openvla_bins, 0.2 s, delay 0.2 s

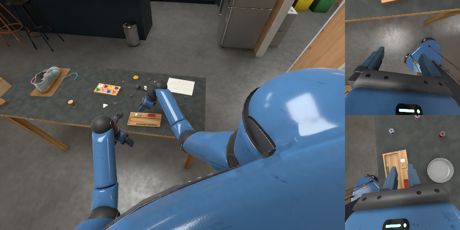R -191 -48 902, -57 42 71, 7 -83 55, 29. L -255 131 755, 3 41 91, 92 35 -19, 94. Base. Camera 1625, 0 -56 -83

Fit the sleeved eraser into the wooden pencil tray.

130 127 127 128 128 128 80 128 128 128 128 128 128 255 128 128 128
